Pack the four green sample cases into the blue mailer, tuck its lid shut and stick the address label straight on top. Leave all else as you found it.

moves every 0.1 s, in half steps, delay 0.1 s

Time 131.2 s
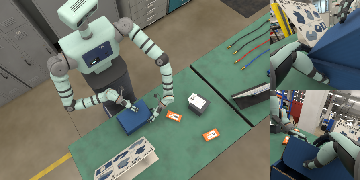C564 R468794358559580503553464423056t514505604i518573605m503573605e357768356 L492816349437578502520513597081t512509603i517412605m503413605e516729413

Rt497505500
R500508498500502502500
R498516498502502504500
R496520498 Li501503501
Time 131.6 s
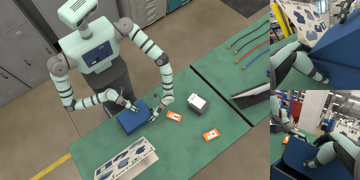C564 R467795358559581503553465423055t513505605i518573605m503573605e357768356 L492816349437578502519513597081t512509603i518412605m503413605e516729413

R496520500
R494520500496500498500e498502504
R494520504490500492500t496505500e494504510 L498496502
R492520506488502492500t497503500m500499500
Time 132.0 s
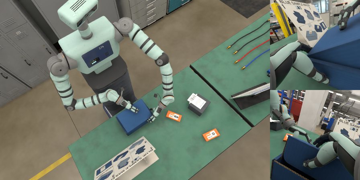C564 R467799359559581503553464423055t513505605i518573605m504574605e356769357 L492816349437578502519513597081t512509603i518412605m503413605e516729413

R490518508490502494500t499503500i500498500 Li501504501
R492510504502500502500t500501500i500499500m500499500
R496498502516500512500t500499500i500501500m500499500
R498496500526500517500i500502500
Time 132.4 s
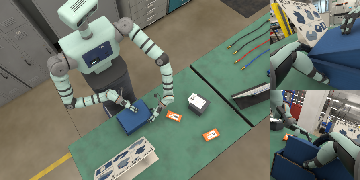C564 R466802360561579498551459425058t514504605i518572605m504577605e355770360 L492816349437578502519513597081t512509603i518412605m503413605e516729413

R496498502529500521500i500502500m499498500
R496506506529500521500t500499500i500502500e515490476
R494514508527500519500
R494518506524500517500
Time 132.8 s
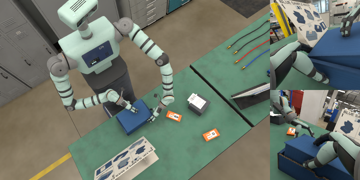C564 R465803361550585515555482419060t513504605i518574605m504579605e357768356 L492816349437578502520513597081t512509603i518414605m503413605e516729413

R496520504520500513500
R498514502512500510500m499496500 Li499501500
hold
R498504502
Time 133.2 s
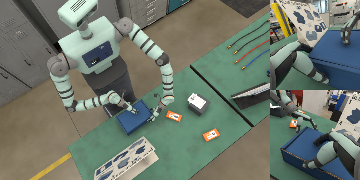C564 R464806362541587527556499417061t513503605i518575605m505578604e360767354 L492816349437578502520513597081t512509603i518414605m503413605e516729413

Rm498496501 Li500502500
Rt499500500 Lt500498501i500504501m500502500
R498492502t499502500i500498500m498498501 L502488500i500505502
R498476502t500508500i500495500m498496501 L508472498t500497501i500505502m500501500
R498456498502498500500t501517499i500489500m500494500e502488482 L512454498t500496501i500502501
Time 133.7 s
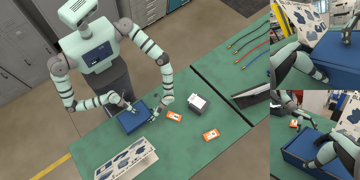C564 R464805362541587528556500417058t513504605i518574605m503576605e360767354 L493814349437578502520513597079t512507604i517417606m503414605e516728413

R494440492502494500500t501525497i499483499m500491499e499480470 L516442496t501490502i500504500m500503500
R473448465508482500500t500498500i500499500m500498500e472454437 L524434497498502500500t501482503i500509501m500506501
R450468431514466498500t499496500i500499500m500495500e443414398 L530430503498508498500t500499500i500497499m500503500
R442480414516462494500t499498501i500496501m500491501e435390394 L541428521494520492500t500503498i500498498m500504499
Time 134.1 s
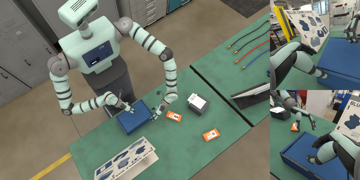C564 R458795355537585538567504426039t513515604i518565605m503570605e353757340 L499800348438578502522514597061t513495607i517424607m503418606e522715414

R442484412516466494500i500494500m500488500 L553430545490536486500t500506497i500498498m500504499e527448527
R448486425514474494500t500511500i500490500m500488500 L560434564487546480500t500497499i500506499m500505500e529454533
R458490439512480494500t500511500m500489500 L560438574485548478500t500497500i500504500m500506501e527454541
R465492451510482492500t500505500i500494500m500495500 L556440578483548476500t500495500i500505500m500505500e525452547
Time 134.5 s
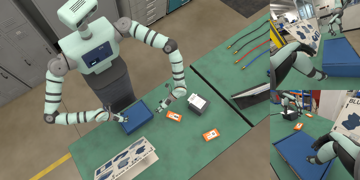C564 R447793339531579553581507442019t513524605i518555606m503555605e344734325 L512786360452587511551518584061t513497605i517425605m503424605e529703422

R467494457508486492500t500504500i500495500m500495500e503424466 L550446581481546475500i500505500m500505500e519444543
R465498457506490494500t500504499i500496499m500498499 L542452579481546473500t500497500m500505500e517446552
R465498459504490492500t500501500i500498500m500499500e472510513 L536454575481546471500t500496500i500504500m500505500e516450558
R467500471504490490500t500504499i500497499m500498499e467538525 L534462573481544469500t500496500i500504500m500505500
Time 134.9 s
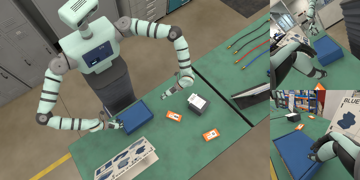C564 R440792330530574560587504450010t513528604i517550605m503551605e341726322 L523776376475596509580516559051t513494605i517430605m503430605e534690434

R471502479504492490500t501510497i500493498m500496499e473540525 L530468571483542468500t500496500i500504500m500504500
R482500488502494494500t500501500i500501500m500499500e484526516 L528474565483542466500t500496500i500504500m500504500e504460556
Rt500498501i500503501e496512508 L530480563483540464500t500496500i500504500m500504500e504472564
R500498502i500504501 L532488557483540462500t500496500i500504500e500478562
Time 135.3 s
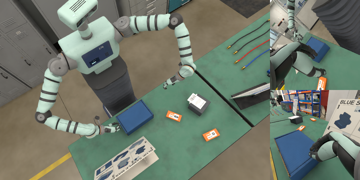C564 R436793327531572562589501454003t513533603i518547605m503549605e337731326 L530771389498600500594502534043t513490605i517434605m503434605e535683445

L531494551483540462500t500496500i500504500m500503500e497482554
L531502543485538462500t500496500i500503500m500503500e495484544
L531506535487536460500t500496500i500503500m500504500e497494540
L533514525487536458500t500498500i500501500m500501500e499506534
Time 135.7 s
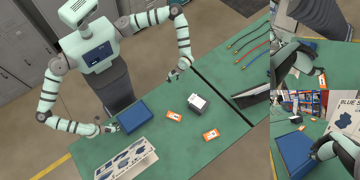C564 R436793327531572562589501454008t513529605i518550605m503550605e337732326 L538771398523596483597477507034t513485605i517438605m503438605e535678457

L536520517489534456500t500491498i500506499m500503499
L540530509491534456500t500497500i500501500m500501500e502512504
L544536499491534456500t500493499i500505499m500503500e504514496
L550544489493532454500t500502501i500498501m500500501e507522476
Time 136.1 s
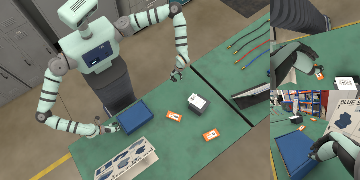C564 R436793327531572562589501454008t513529605i518550605m503550605e337732326 L548777400545582465584447486026t513479604i517442605m503441605e535680463

L553552479495532454500e509532466
L557558466497530454500m500499500e510546444
L561564456497528454500
L553556459499526460500
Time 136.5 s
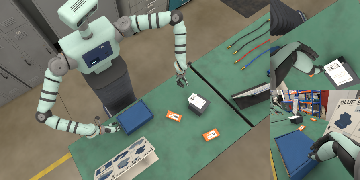C564 R436793327531572562589501454008t513529605i518550605m503550605e337732326 L562790392561560448552420470028t513481605i517440606m503441605e537690451

L539544467499518470500
L521524481500510482500
L508508496
hold
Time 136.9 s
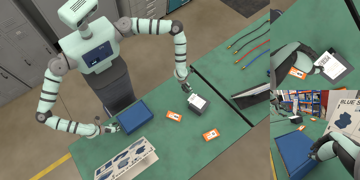C564 R436793327531572562589501454008t513529605i518550605m503550605e337732326 L568797386563551441537414465028t513481605i517440606m503440605e536696445

L498496502
hold
hold
L500510498
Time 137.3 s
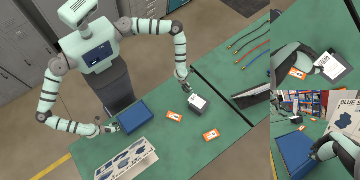C564 R436793327531572562589501454008t513529605i518550605m503550605e337732326 L568797387563551441537414466028t513481605i517440606m503441605e536697445

L500522496498498498500t500499500i500501500
L500534492
L502542490500498500500t500498500i500502500m500502500
L504542490500498500500
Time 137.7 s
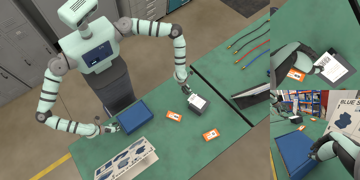C564 R436793327531572562589501454008t513529605i518550605m503550605e337732326 L569803385564550442537413467027t513480605i517441606m503441605e536701443

L506536488t500497500i500503500m500503500e491536470
L510524486t500496499i500504499m500501500e491526468
L514510488t500491498i500508498m500502499e491512474
L510500492t499499500i500501500m500502500e496508484
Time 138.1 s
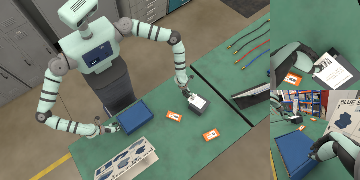C564 R436793327531572562589501454008t513529605i518550605m503550605e337732326 L571811382565550442537413467020t513477604i517445605m503443605e534709437

L502496498500498498500
R498498502
Lt500499500i500503500m500502500
Lt500495500i500506500m500505500
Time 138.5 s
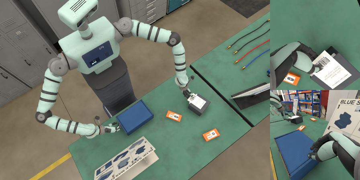C564 R436793327531572562589501454008t513529605i518550605m503550605e337732326 L572811381566549443537413467018t512476605i517445606m503445605e534710436

hold
Lt500495500i500506500m500505500
L498496502t500495500i500506500m500505500
Lt500495500i500506500m500505500
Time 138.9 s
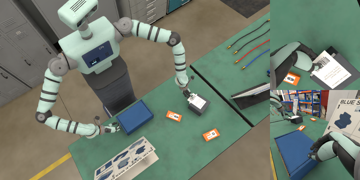C564 R436793327531572562589501454008t513529605i518550605m503550605e337732326 L572811381566549443537413467007t513471605i517452606m503450605e534710436

Lt500495500i500505499m500505500
Lm500505500
Lt501493498i500506498m500501499
Lt502482492i499513495m500504497
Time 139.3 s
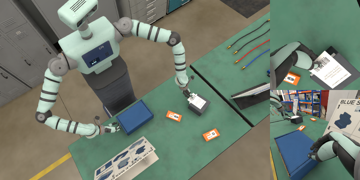C564 R436793327531572562589501454008t513529605i518550605m503550605e337732326 L572810381566549443537413467000t513468605i517456606m503456606e534709436

Lt504473485i498519490m500507495
Lt504471484i498520489
Lt504470484i498519489m501507496
Lt504471485i498519490
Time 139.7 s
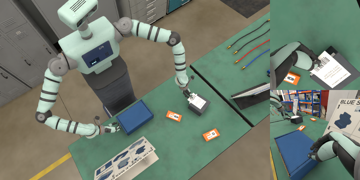C564 R436793327531572562589501454008t513529605i518550605m503550605e337732326 L572810381566549443537413467000t513466604i518459605m503458604e534709436

hold
hold
L496488504
L492474506500500502500
